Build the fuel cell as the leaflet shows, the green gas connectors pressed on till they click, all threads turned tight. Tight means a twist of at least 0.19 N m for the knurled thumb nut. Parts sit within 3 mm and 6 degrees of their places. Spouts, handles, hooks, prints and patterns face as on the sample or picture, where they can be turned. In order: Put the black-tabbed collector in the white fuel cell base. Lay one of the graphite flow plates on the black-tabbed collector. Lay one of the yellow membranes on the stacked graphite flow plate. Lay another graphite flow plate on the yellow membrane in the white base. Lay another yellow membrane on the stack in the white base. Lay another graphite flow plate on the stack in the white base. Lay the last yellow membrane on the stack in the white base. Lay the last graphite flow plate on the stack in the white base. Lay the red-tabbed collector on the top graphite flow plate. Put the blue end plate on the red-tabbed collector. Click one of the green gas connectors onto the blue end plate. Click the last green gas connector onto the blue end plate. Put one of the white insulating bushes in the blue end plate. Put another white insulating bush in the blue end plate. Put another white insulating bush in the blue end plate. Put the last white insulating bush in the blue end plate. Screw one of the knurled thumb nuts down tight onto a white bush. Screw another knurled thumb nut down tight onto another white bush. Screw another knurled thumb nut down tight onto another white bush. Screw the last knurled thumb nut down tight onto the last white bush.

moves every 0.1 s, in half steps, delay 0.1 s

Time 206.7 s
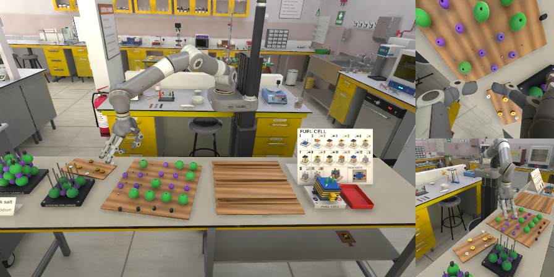C529 R406652493500600500435500424026t500474658i530624657m500523660r470622659e481551549

B500500471
B500500478
R501500498 B500500484
R502500497 B500500491
B502500497
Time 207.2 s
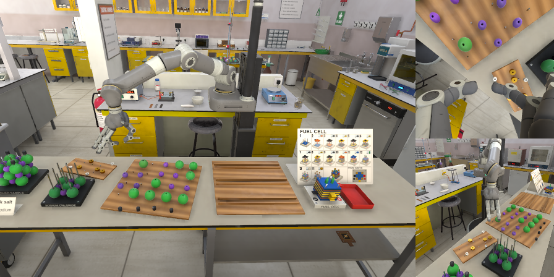C529 R393652508500600499427500431026t500474658i530624657m500523660r470622659e474551557

B509500500
B521500501
B534500501
B544500501
B552500501
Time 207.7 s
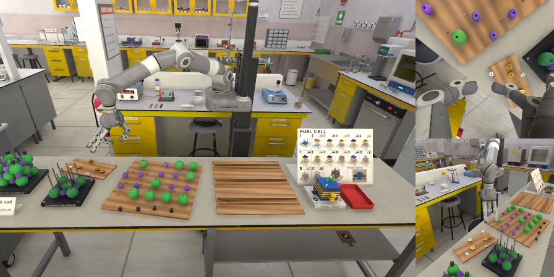C529 R384652508500600500427499432026t500474658i530624657m500523660r470622659e465551556

B558500500
B562500500
B563500500
B560500501
B555500501
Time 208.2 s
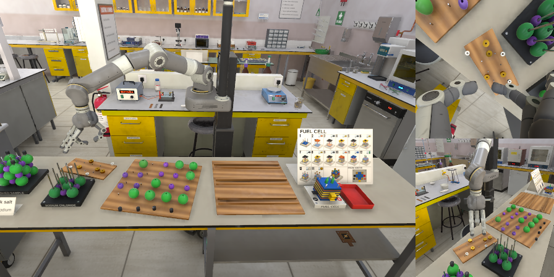C529 R351652507500600500427500432026t500474658i530624657m500523660r470622659e432551555

B548500500
B539500500
B528500500
R504496501 B516500500
hold
